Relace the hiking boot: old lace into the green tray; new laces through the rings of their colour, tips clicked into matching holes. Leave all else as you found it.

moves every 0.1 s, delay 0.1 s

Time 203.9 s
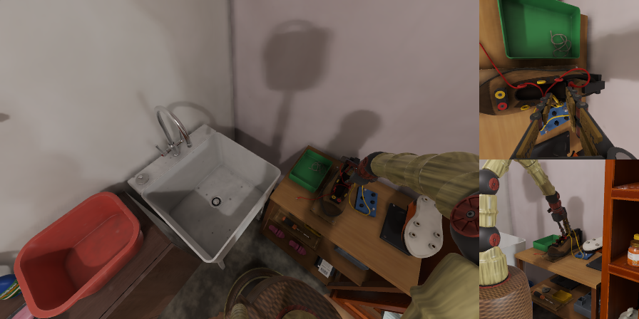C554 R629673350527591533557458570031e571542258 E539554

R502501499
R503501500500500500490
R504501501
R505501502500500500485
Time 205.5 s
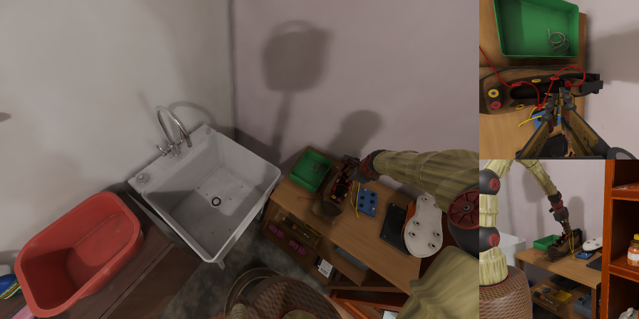C553 R632673352526591532557458571001e573543261 E539554

hold
hold
hold
hold
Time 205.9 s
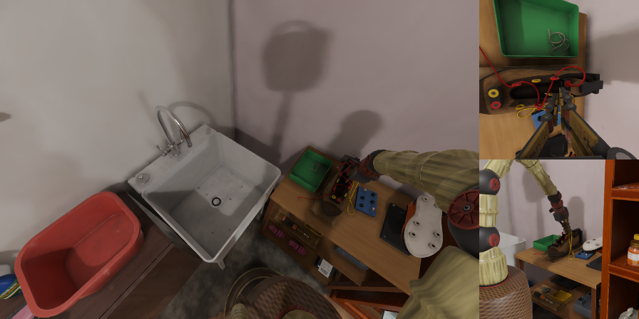C553 R632673352526591532557458571001e573543261 E539554

hold
hold
hold
R500500500
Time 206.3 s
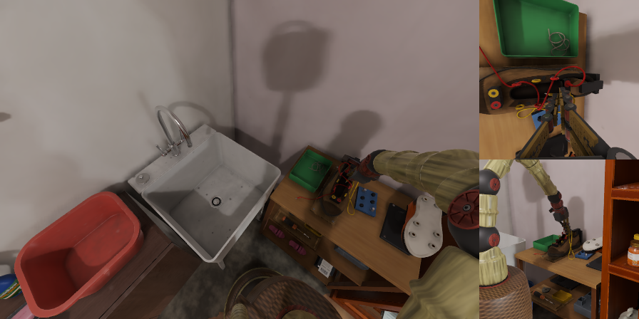C553 R632673352526591532557458571001e573543261 E539554

R498499501
R496495501
R495491501
R494485501500500500500
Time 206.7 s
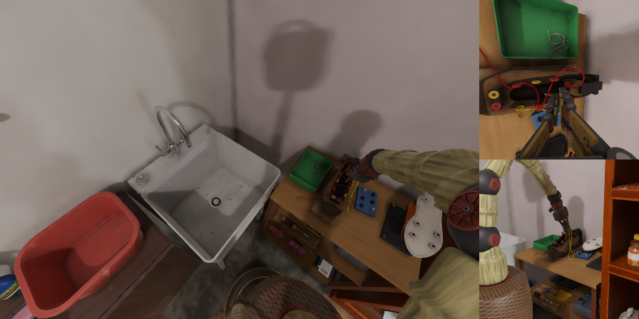C554 R630673352526591532557458571001e572543260 E539554

R494480500498500501500
R496479498493501506500
R497482498487501511500
R498483498483500514500
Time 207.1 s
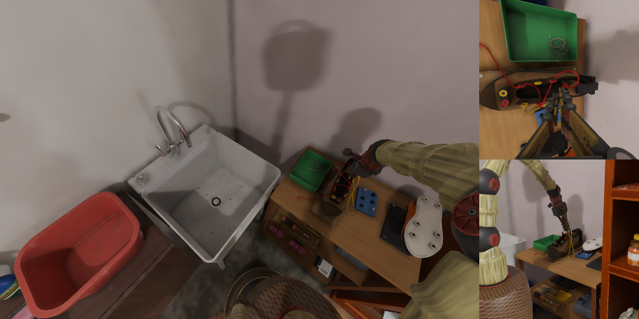C553 R629665353522594526559466573001e571541259 E539554

R498484497482499515500
R498485496484500513500
R498489496488500510500
R498493497494500506500
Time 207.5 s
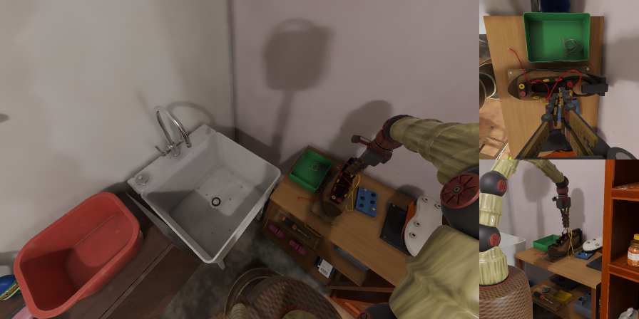C554 R627660352504600503563495578001e576544266 E539554

R499497498498500502500
hold
hold
hold
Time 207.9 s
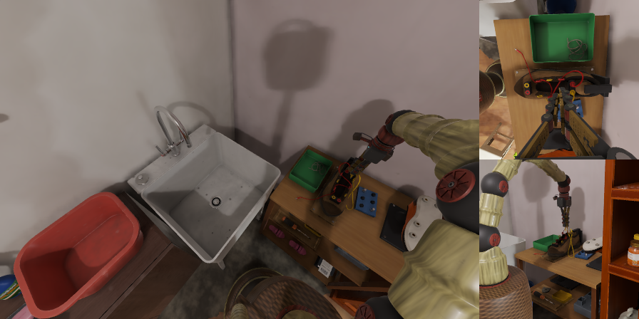C554 R627659352500600500563500578001e578546269 E539554

hold
hold
R500498498
R497498499
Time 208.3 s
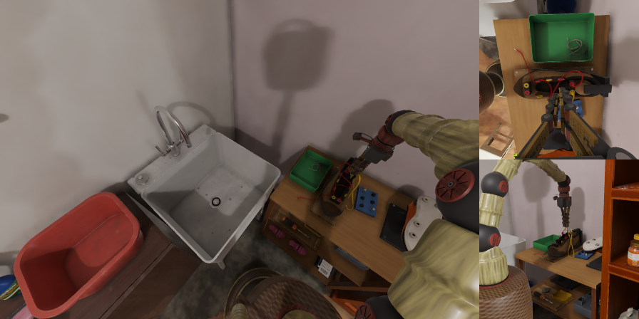C554 R627659352500600500563500578001e578546269 E539554

R491498502
R481499506
R469499510
R462503513500499500500
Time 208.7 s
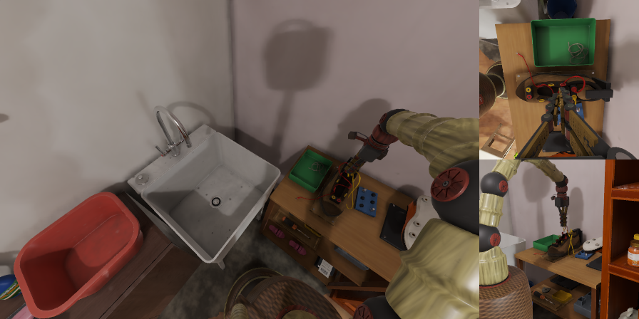C554 R621659354501600500563500578001e576546269 E539554

R462510515
R465520515
R470529516
R472533516
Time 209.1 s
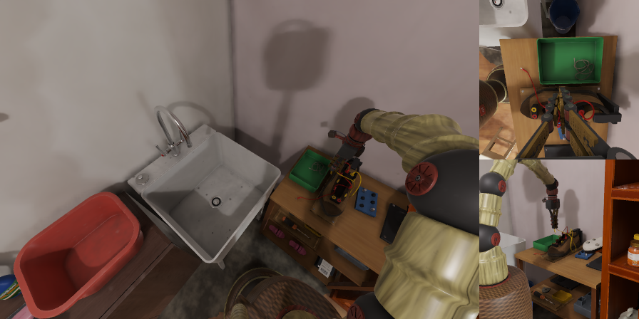C554 R607665361501600500562500578001e571547273 E539554

R473533518
R472531520
R472530521
R473529521501499501500
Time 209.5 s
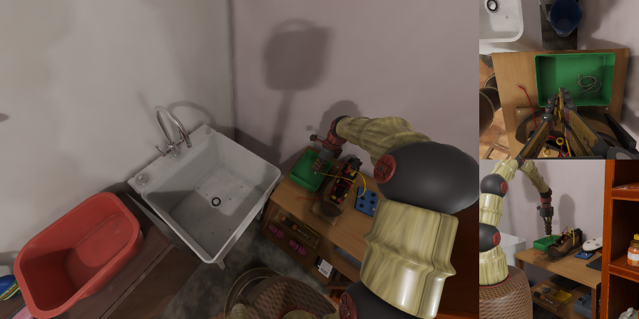C554 R597678368501600499562500578001e568554282 E539554

R477528520
R484526514501499500500
R494522506
R502517497
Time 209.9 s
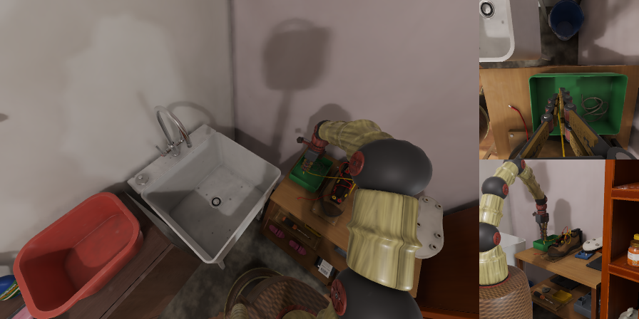C554 R587692376501600499561500579001e565562291 E539554

R508513492
R511511490
R511510490
R508511492
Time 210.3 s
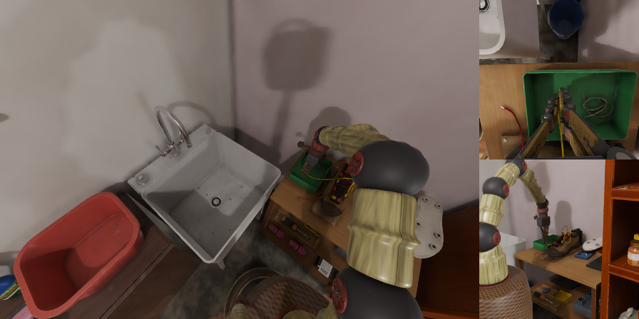C554 R590696375501600500561499579001e567564293 E539554

R505508495
R503502497
hold
hold
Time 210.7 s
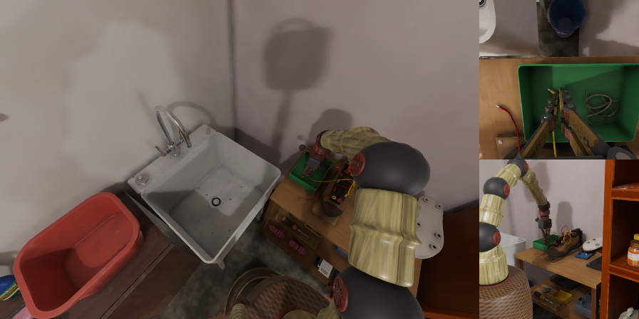C554 R592700372500600500561500579001e568566293 E539554

Re503502508
hold
hold
hold
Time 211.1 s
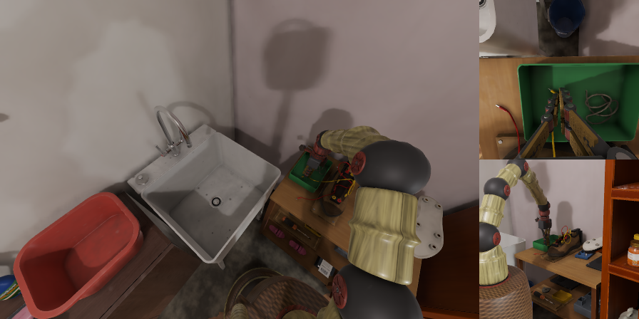C554 R592700372501600500561500579001e569565293 E539554

hold
hold
R500497498
hold
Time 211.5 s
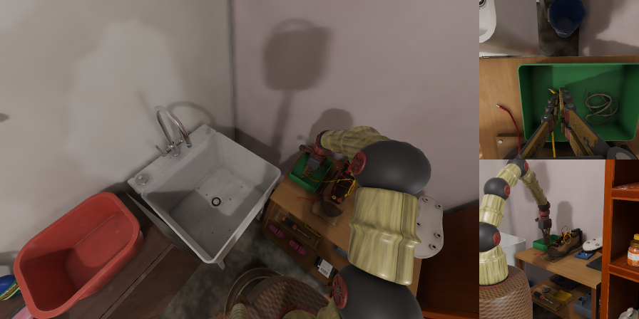C554 R592700372501600500561500579001e569565293 E539554

hold
hold
hold
R500498499500500500521
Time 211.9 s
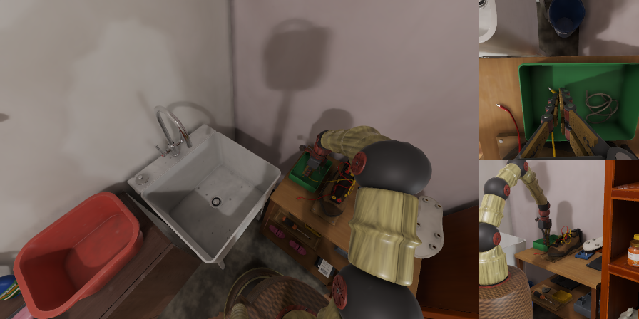C554 R592700372501600500561500579001e569565293 E539554

hold
hold
R500498498
hold
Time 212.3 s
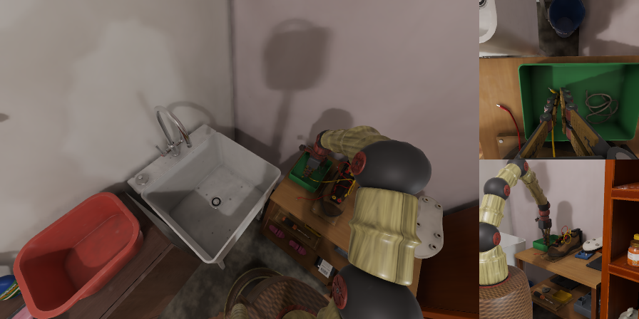C554 R592700372501600500561500579007e569565293 E539554

hold
hold
hold
R500497499
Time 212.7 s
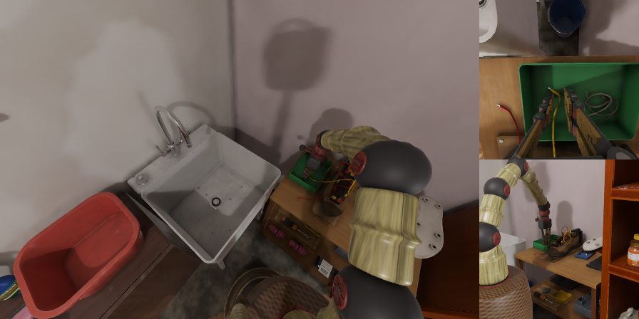C554 R592700372501600500561500579022e569565293 E539554

R500494498
R502490497
R504487496
R506489495
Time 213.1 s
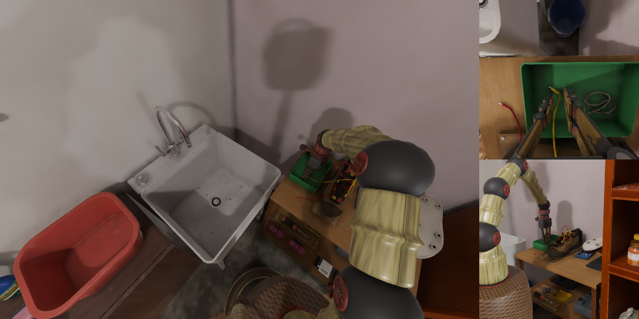C554 R592698372501600500561500579022e569564292 E539554

R506494494
R505498495
hold
hold
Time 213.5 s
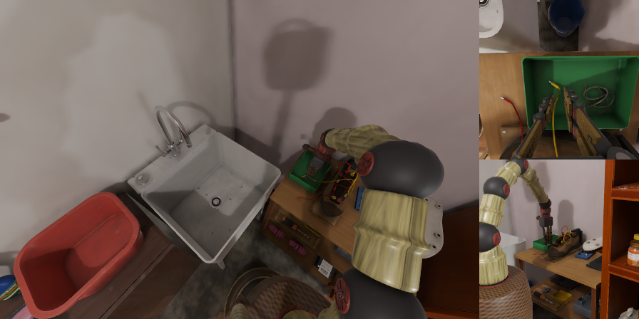C554 R594696370501600500561500579022e569562291 E539554

hold
R499500499500493500503
R498503500500486500500
R497506500500479500500
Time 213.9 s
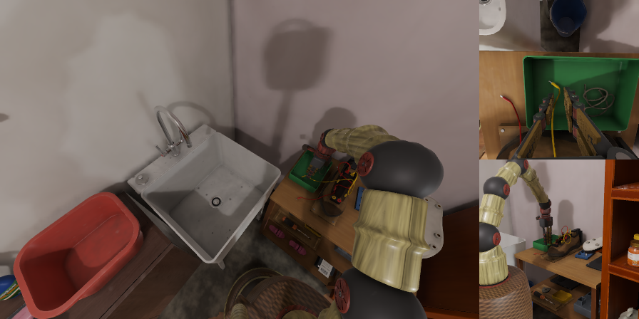C554 R594697370501600500556500583022e569562291 E539554

R496508501500475500500
R497509500500480500500
R499508499500489500500
R500505499
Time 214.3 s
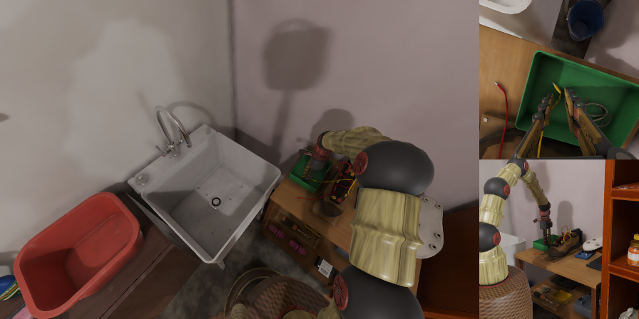C554 R593700371501600500531500595025e569565293 E539554

R500503499
hold
hold
hold
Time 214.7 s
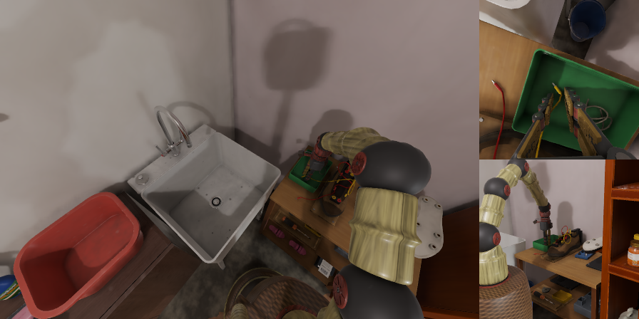C554 R593702371501600500528500596025e569566294 E539554

R500501498
R500501498500500500490
R500501498500500500490
R500501498500500500490
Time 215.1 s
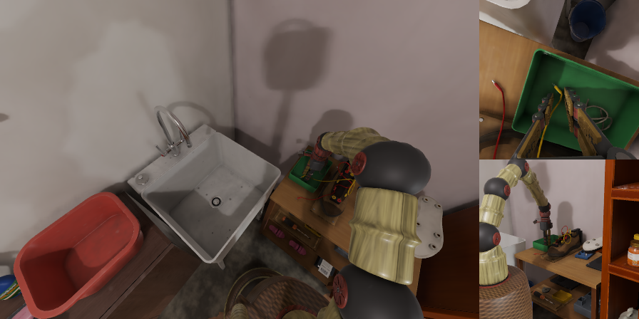C554 R593702372500600500528500596025e569566294 E539554

hold
hold
R500501498500500500477
hold
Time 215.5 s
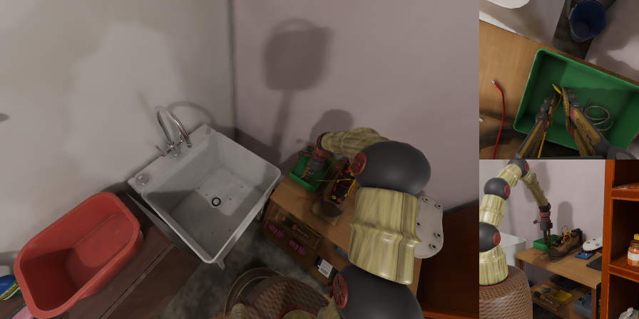C554 R593702372500600500528500596016e570566294 E539554

hold
hold
hold
hold
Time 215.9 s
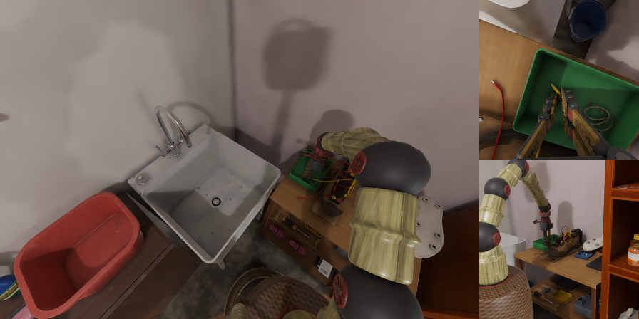C554 R593702371500600500528500596006e570566294 E539554

hold
hold
hold
hold
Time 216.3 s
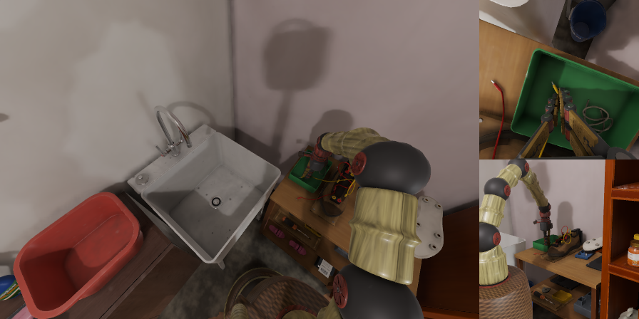C554 R593703371500600500528500596001e569566294 E539554

hold
R500493499
R500486499
R500474499
R500465499500497500500
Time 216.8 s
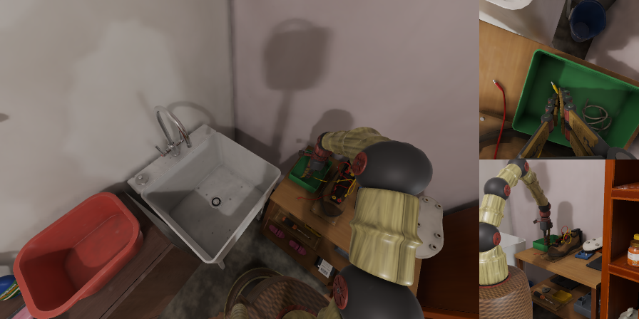C554 R593701371500600500528500596001e569565293 E539554

R501463501500488500500
R501467503500478500500
R502474505500465500500
R502479507500455500500
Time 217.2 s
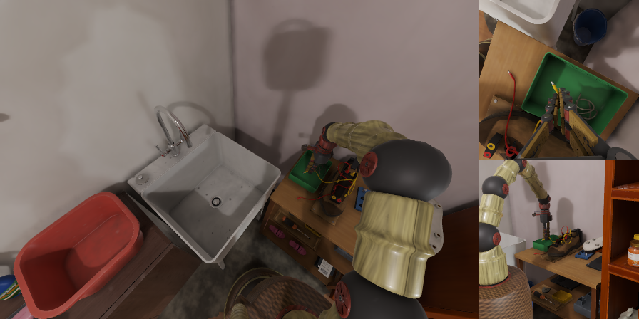C554 R593687372500600500512500599001e568559288 E539554

R503482507499450500500
R503482507499449500500
R504482505500448500500
R504483502499448501500
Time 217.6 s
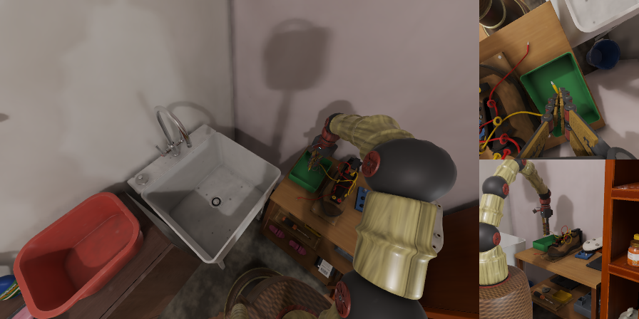C554 R594681375500600500455501589001e568558288 E539554

R507486496497449502500
R509490490495450502500
R512493483494451501500
R512493479493452500500
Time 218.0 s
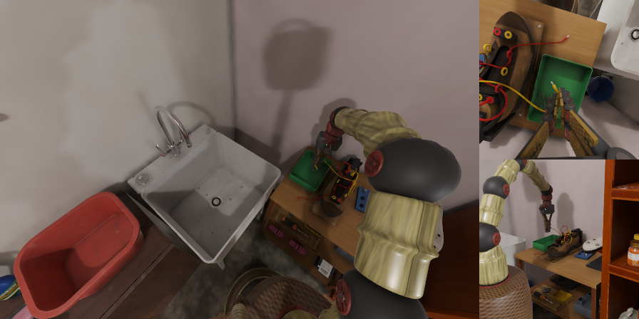C554 R597675374499600496404500527001e569558288 E539554

R512494477492453499500
R512497477493456498500
R512499479494462498500
R511501481496470498500
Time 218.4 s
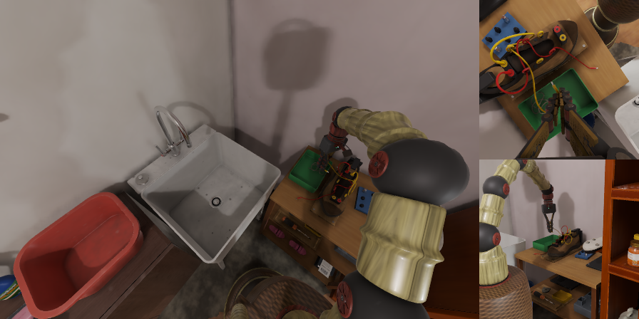C554 R601673367504599488405500469001e569556286 E539554

R509501486498481499500
R506501490500490499500
R503499495500496500500
R501499498
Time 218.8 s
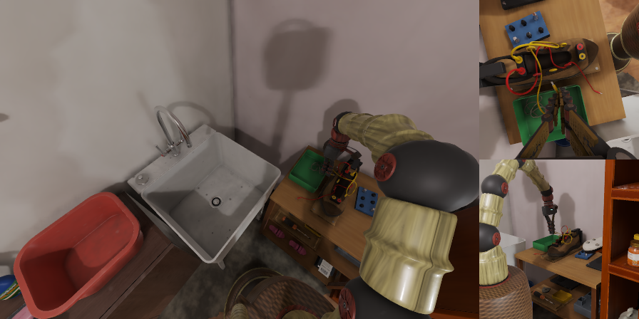C554 R605674361511598486423500436001e569554283 E539554

R500499499500500500500
hold
hold
hold
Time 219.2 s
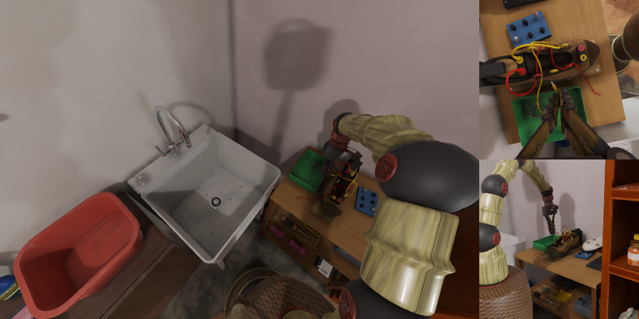C554 R606674360512598487425500434001e569554283 E539554

R501499498500501500500
R502501497500503500500
R502502496500505500500
R502502495500506500500
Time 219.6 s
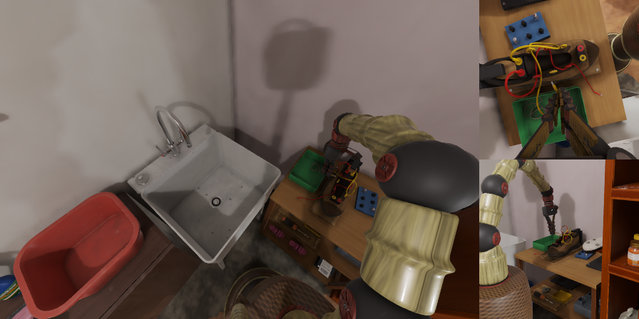C554 R606675360511598486423500436001e569554283 E539554

R502502495500506500500
R503502495500506500500
R503502496501506500500
R503502496501506500500
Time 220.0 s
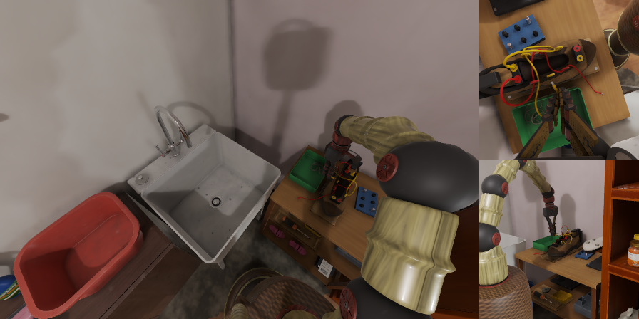C554 R607677358510598485418500443001e570554283 E539554

R503501495500504500500
R503499495500502500500
R504498496500501500500
R505498496
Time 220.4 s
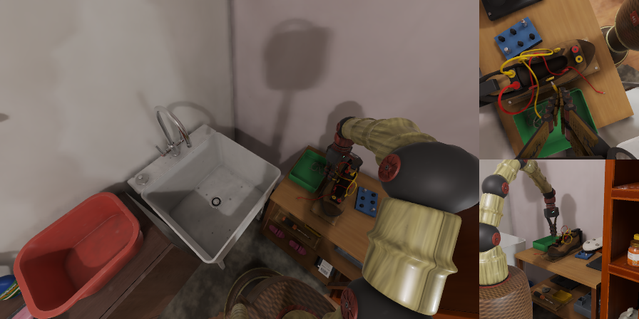C554 R608678357509598485415500448001e571555283 E539554

R506498495
R505498495
R505498496
R505498496
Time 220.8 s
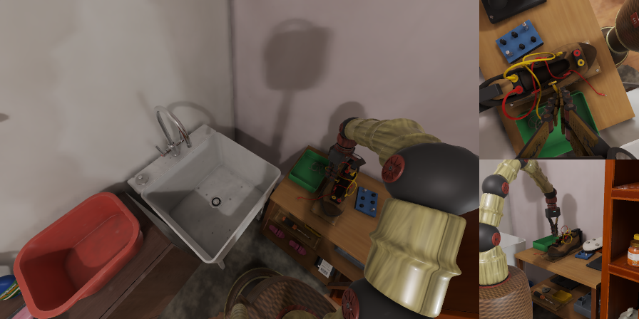C554 R610677356509598485415500448001e572554282 E539554

R505498496
R504498496498500499500
R502498497495499496500
R500498500492498494500
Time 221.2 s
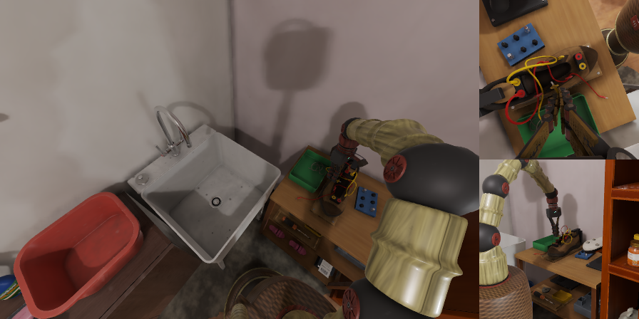C554 R612677355510598483415500448001e572555282 E539554

R498498501491498494500
R499498500490498494500
R499498499490498493500
R499498499490498493500
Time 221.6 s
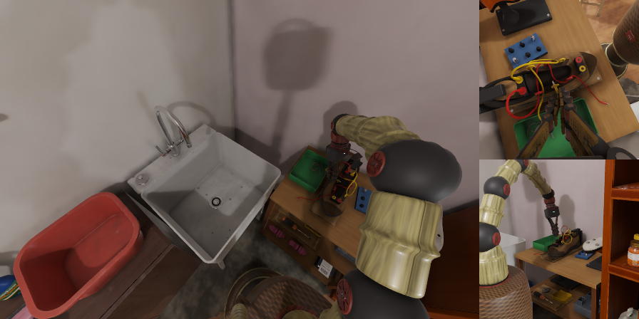C554 R612677355519594470416500445001e570559288 E539554

R499499500490498493500
R500499500490498493500
R500500499490497493500
R500499498490497493500
